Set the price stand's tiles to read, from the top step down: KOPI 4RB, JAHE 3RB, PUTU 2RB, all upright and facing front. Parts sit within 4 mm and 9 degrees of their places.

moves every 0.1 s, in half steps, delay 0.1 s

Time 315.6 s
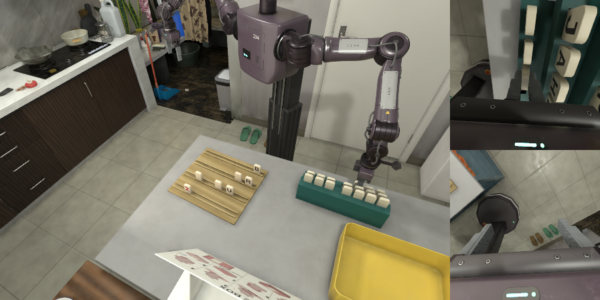C544 R426641578500600500445500584110e475556633 L627723418499600500452500412011e638601470

L499508503
L502510504
hold
L501500502
hold
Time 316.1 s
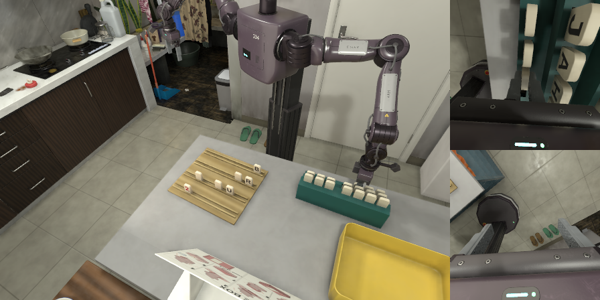C544 R426641578500600500445500584110e475556633 L627725418499600500452500412011e638602469

hold
L501498502500500500517
hold
hold
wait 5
L499484503
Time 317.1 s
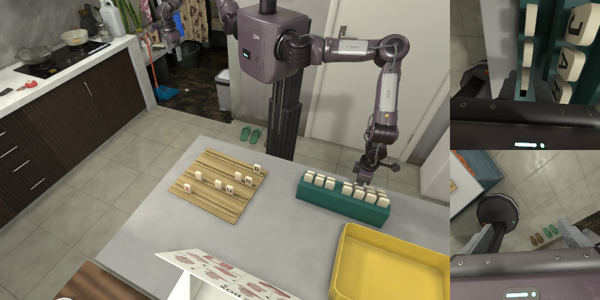C544 R426641578500600500445500584110e475556633 L627725418499600500452500412028e638602469

L499468503
L501456502
L498450505e505476524
L485448511500504500500e505480524
L467448520500510500500e501470522
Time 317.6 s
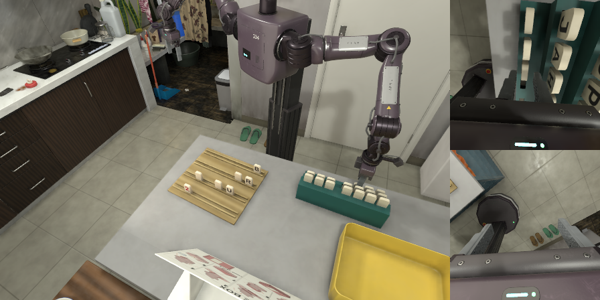C544 R426641578500600500445500584110e475556633 L626716418499600500452500412028e638598473

L433456531500528500500e491448504
L399464544500546500500e489454494
L380476549500568500500e491474485
L374488547500584500500e488490464
L369498541500592500500e480504437
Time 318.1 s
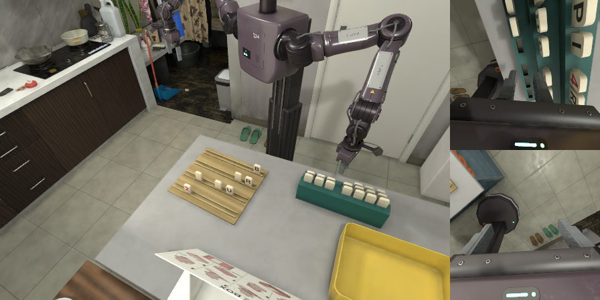C544 R425641578500600500445500584110e475556633 L605706427500600500425500434028e637588474

L367502533500594500500e473520418
L367508526501596502500e461536401
L366512520501596502500e443548387
L365516514500596500500e422560380
L364516506500596500500
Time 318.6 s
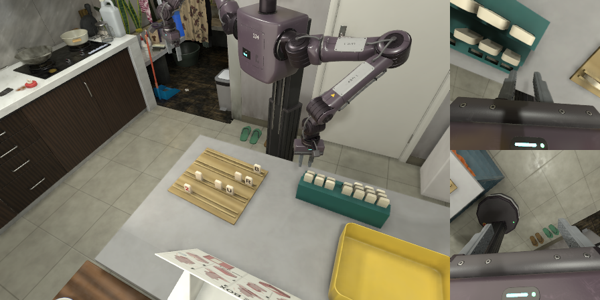C544 R425641578500600500445500584110e475556633 L568707435500600500402500519028e627595450

L362518498500596500500
L364518492501594502500
L364518486501596502500
L365516479498596501500e368548449
L368514473498596501500e366532463
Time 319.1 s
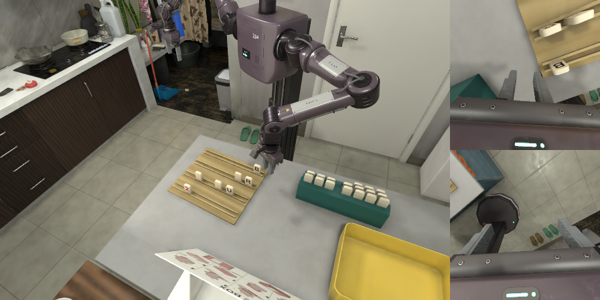C544 R425641578500600500445500584110e475556633 L530712433500600501456499590028e597613424

L375514468498594501500e377524477
L393514468501588502500e394518490
L411512469501578502500
L435510475498556501500
L457506483498534501500
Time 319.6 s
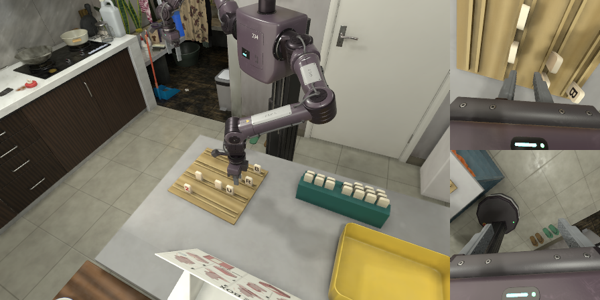C544 R425641578500600500445500584110e475556634 L498717425500600501538499592028e566619418

L476504491499518503500
L492504497
L500502500500500500500
hold
hold
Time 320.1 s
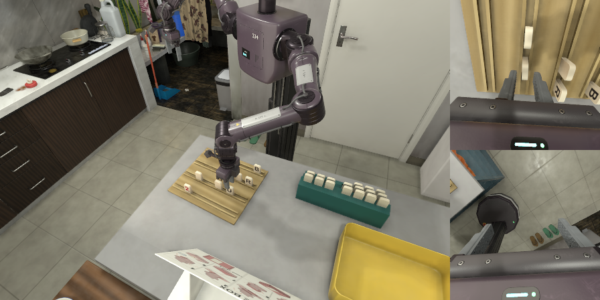C544 R425641578500600500445500584110e476556634 L491718422500600500553500585028e559620419

hold
hold
hold
L504498500
hold
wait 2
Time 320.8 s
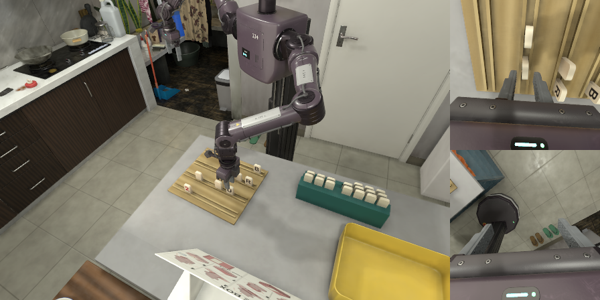C544 R425641578500600500445500584110e476556634 L492718422500600500553500585028e560620419

L501510502500498500500
L501522502
L503530501500498500500
L503532501500498500472
L503524501
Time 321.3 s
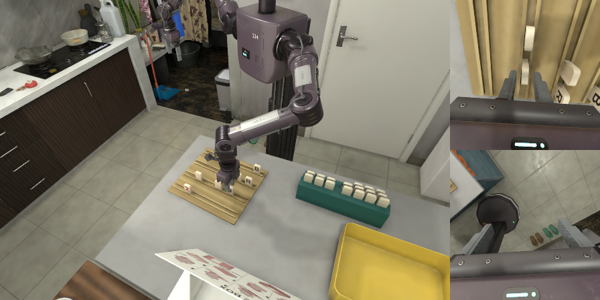C544 R425641578500600500445500584110e476556634 L492723422500600500551500586028e558622419

L503514501
L503506501
L501500502
hold
hold
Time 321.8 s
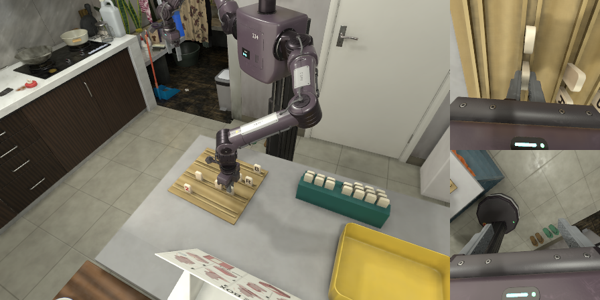C544 R425641578500600500445500584110e476556634 L492726422500600500551500586011e558623420

hold
hold
L502482499
L503466501
L503456503
L511454504
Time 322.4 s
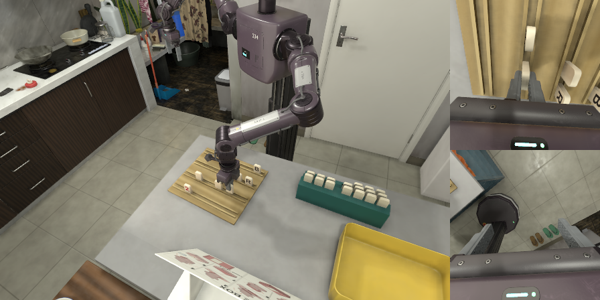C544 R425641578500600500445500584110e476556634 L492722422500600500551500586011e559622419

L524454504500496500500
L542454509500490500500
L569452516500474500500
L595454520500454500500
L617454521500434500500
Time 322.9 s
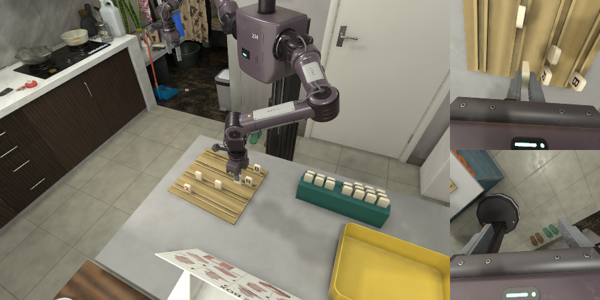C544 R425641578500600500445500584110e476556634 L503709424499600500538501593011e570617418

L629454522502418499500
L632456518502408499500
L632458514502404499500
L633460511502404499500
L632464509502402499500
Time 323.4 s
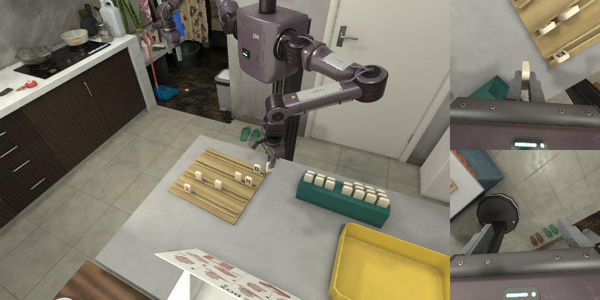C544 R426641578500600500445500584110e475556634 L539697429499600500458500591011e605608428

L632470505500402500500
L632476500500404500500e589442620
L635488497502404499500e570448622
L633500491502404499500e549466612
L629516489499406498500e536480598
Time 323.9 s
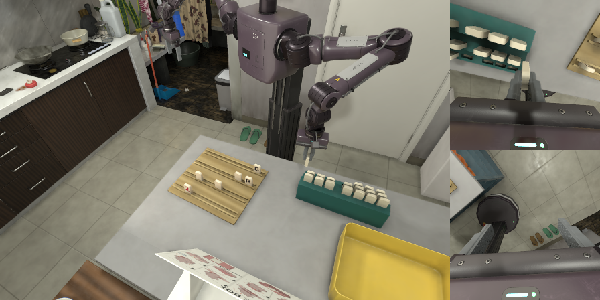C544 R426641578500600500445500584110e475556633 L571691429499600500404499529011e633593459

L628530487499406498500e524492579
L620542484500404500500e514506555
L609552483500406500500e511520534
L590562485499414498500e509530514
L571570487499426498500e503524492
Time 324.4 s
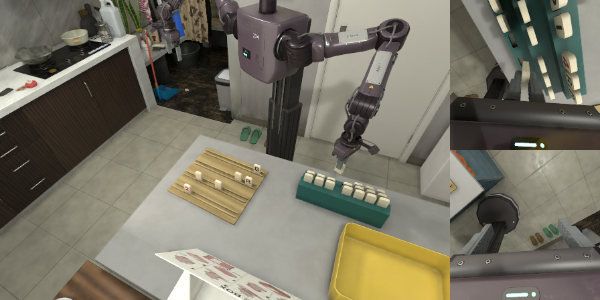C544 R425641578500600500445500584110e475556633 L607702425499600500424500435011e639593478

L550568490500448500500e497514475
L535562495500468500500
L517548499499484498500
L506532499499494498500
L503516501
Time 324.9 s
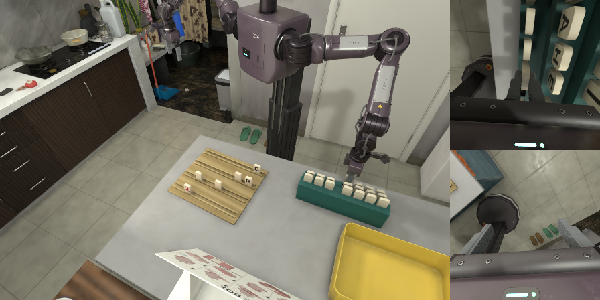C544 R426641578500600500445500584110e475556633 L617719423500600500452500412011e639599474

hold
hold
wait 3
L499498503
hold
hold
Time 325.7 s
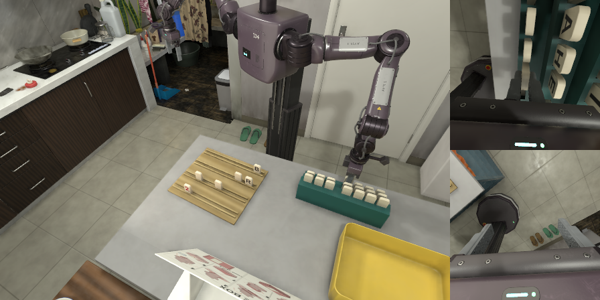C544 R426641578500600500445500584110e475556633 L617720423500600500452500412011e639600473

hold
L502502504
L501506502
L499508503
L501508502
L501510502
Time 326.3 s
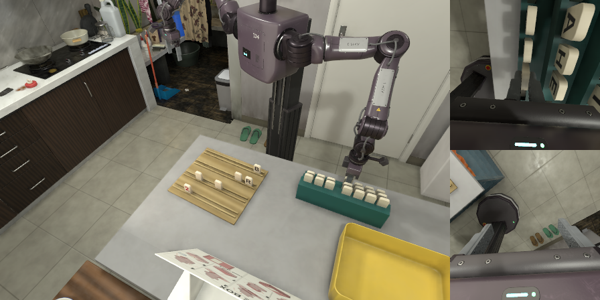C544 R426641578500600500445500584110e475556633 L617722423500600500452500412011e639601472

L501510502
L501512502
L501512502
L501510502
hold
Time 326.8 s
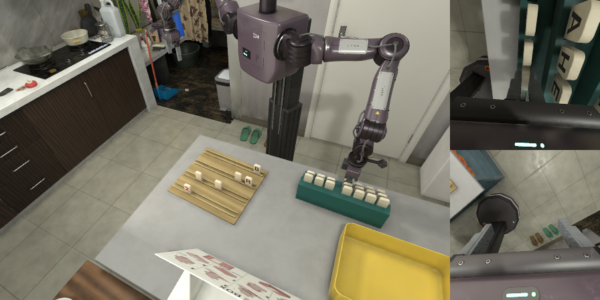C544 R425641578500600500445500584110e475556633 L617725423500600500452500412011e638602471

L501500502
hold
hold
L501498502500500500517
hold
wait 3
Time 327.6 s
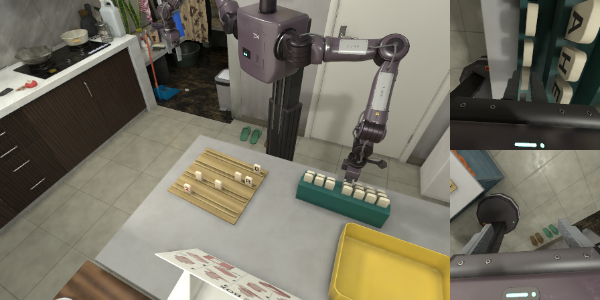C544 R426641578500600500445500584110e475556633 L617725423500600500452500412025e638602470

hold
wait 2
L501486502
L501472502
L502462504e505486520
L502456504e505484526
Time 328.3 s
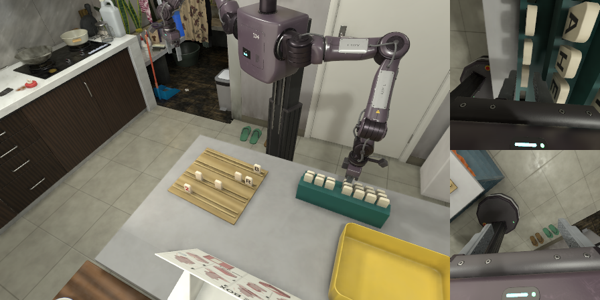C544 R426641578500600500445500584110e475556633 L617722423500600500453500412028e638601471

L501454502498502501500
L493454503500504500500
L471456509500512500500
L446464516500520500500
L413472521500534500500
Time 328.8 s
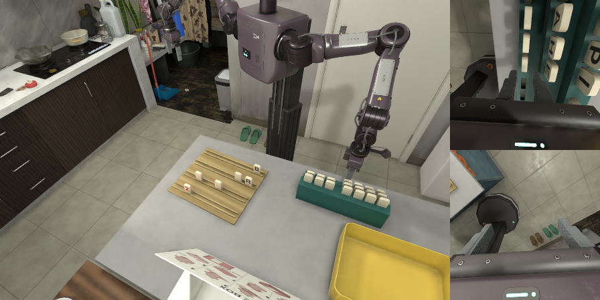C544 R426641578500600500445500584110e475556633 L615710423500600500449500414028e639595477

L385482527500546500500e492504464
L369490527500560500500e486514441
L366498525501570502500e472520416
L366504525501576502500e457526398
L364506521500580500500e440536385
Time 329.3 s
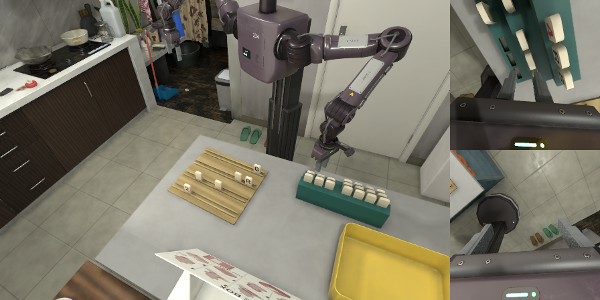C544 R425641578500600500445500584110e475556633 L584706430500600500414500448028e635596464

L365508518500582500500
L365512514501582502500
L365514514501582502500
L362514511498582501500
L362512507498582501500
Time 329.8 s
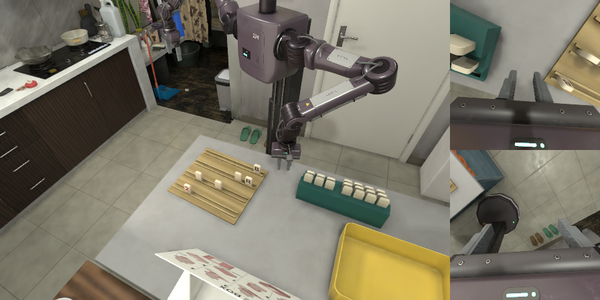C544 R425641578500600500445500584110e475556633 L546709434500600501403500524028e612606432

L361512505500582500500
L362512502500580500500e355526459
L364512501501580502500e357516476
L366510496499582503500
L365510494499582503500
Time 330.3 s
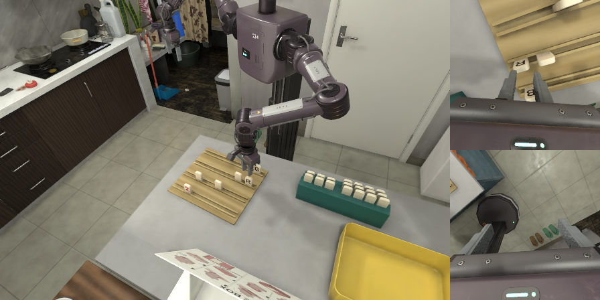C544 R425641578500600500445500584110e475556634 L507713434500600500448500585028e573615418

L363508491498582501500
L366508487500580500500
L367508484500574500500
L374506481499564503500
L390504481499552503500
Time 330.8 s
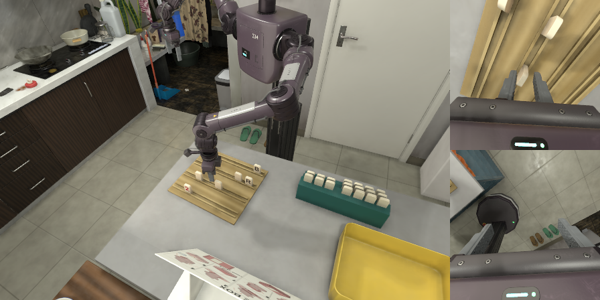C544 R425641578500600500445500584110e476556634 L470716431501600501521499598028e537618424

L408504481499540503500
L432504485499526503500
L455502488498514501500
L477502493498506501500
L492500497
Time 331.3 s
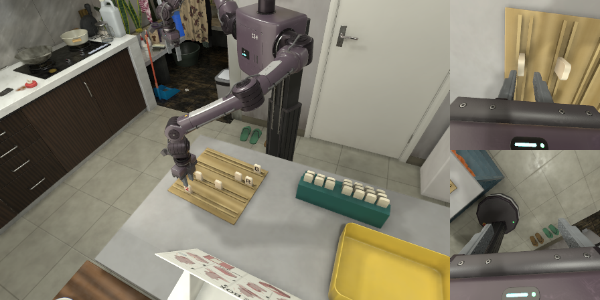C544 R425641578500600500445500584110e476556634 L446718427500600500552500585028e513619441

L501500497
hold
hold
hold
hold
hold
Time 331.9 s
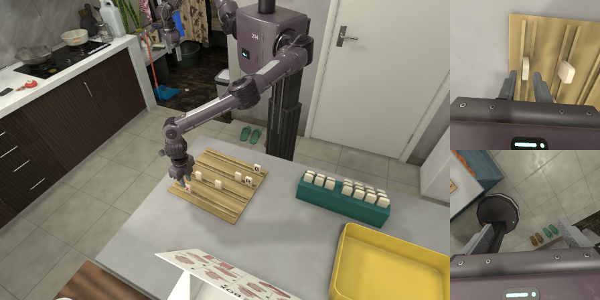C544 R425641578500600500445500584110e476556634 L444718426500600500553500585028e511620443

L506498499
L508498498
L508498498
hold
hold
hold
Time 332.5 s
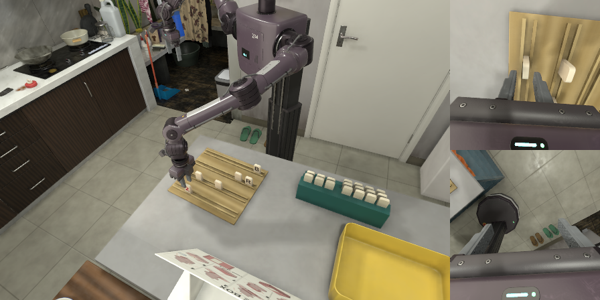C544 R425641578500600500445500584110e476556634 L445718426500600500553500585028e512620443

L503510503
L503522503
L505530502500498500500
L504530500500498500472
L505524502
